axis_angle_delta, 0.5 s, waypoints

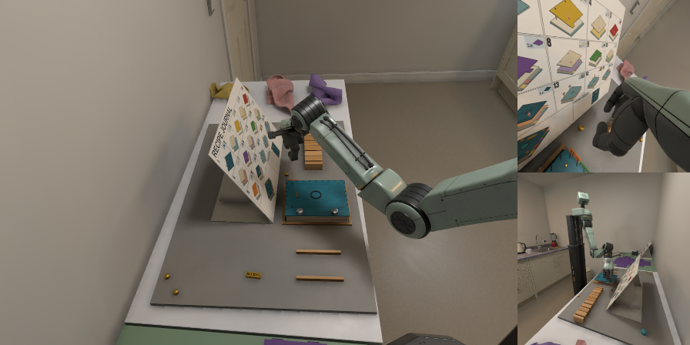R 563 -499 107, 1 -3 -100, 31 -95 3, 13, tips 22 34 128, 23 79 130, 8 53 90, -13 49 80. Base. Camera 499 372 817, 15 -73 -67, -99 -12 -8

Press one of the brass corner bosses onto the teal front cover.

position: 0.0 0.0 -4.6; gripper: 1.3; thumb: 0.0 0.0 0.0; index: 0.0 0.0 0.0; middle: 0.0 0.0 0.0; ring: 0.0 0.0 0.0
base: 0.0 0.0 0.0
